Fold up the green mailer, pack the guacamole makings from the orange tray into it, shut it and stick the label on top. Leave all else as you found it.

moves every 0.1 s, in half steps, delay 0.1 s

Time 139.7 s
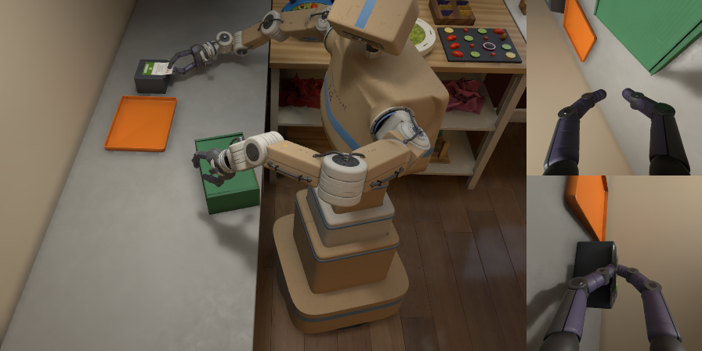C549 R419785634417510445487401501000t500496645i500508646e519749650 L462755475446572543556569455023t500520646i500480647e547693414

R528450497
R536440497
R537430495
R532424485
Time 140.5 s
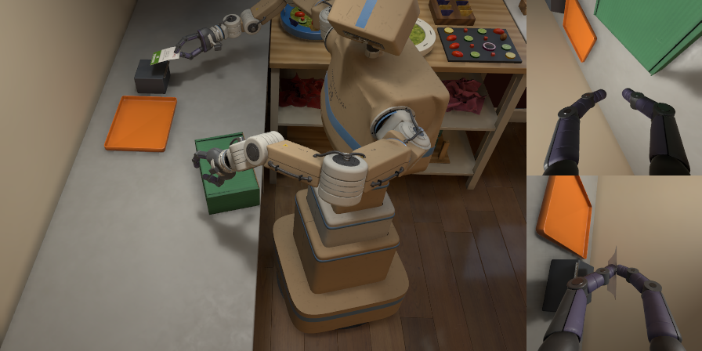C549 R431764621420511441486401500000t500496645i500508646e535724667 L463755475446572543556569455023t500520646i500480647e546693414

R545486370503482494500
R545486370500482496500
R544488372500484496500
R547486370500484496500
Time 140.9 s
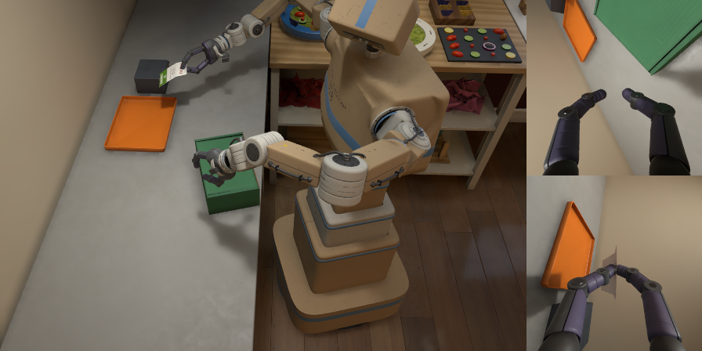C549 R440762594428514432483401497000t500496645i500508646e533724666 L463755475446572543556569455023t500520646i500480647e546693414

R547486370501482494500e456496478
R545486370501482494500
R542486371502484496500
R544488372502484496500
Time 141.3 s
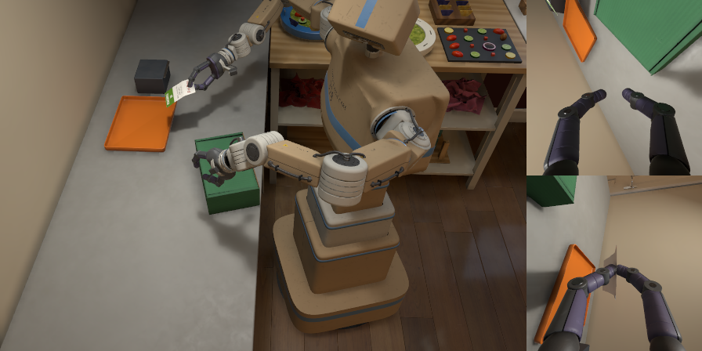C549 R450760564438518424480402493000t500496645i500508646e524724661 L463755475446572543556569455023t500520646i500480647e546693414

R544488372500484496500e431500447
R544488374501484494500e428498437
R544486374500484496500e428496429
R546486372500482496500
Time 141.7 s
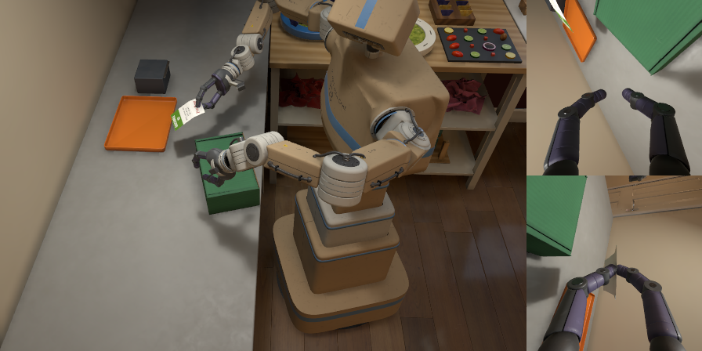C549 R458758540446520418478403491000t500496645i500508646e510724649 L463755475446572543556569455023t500520646i500480647e546693414

R546488374500484496500
R546488372501484494500e437492402
R542486379503486494500
R528490422502490498500
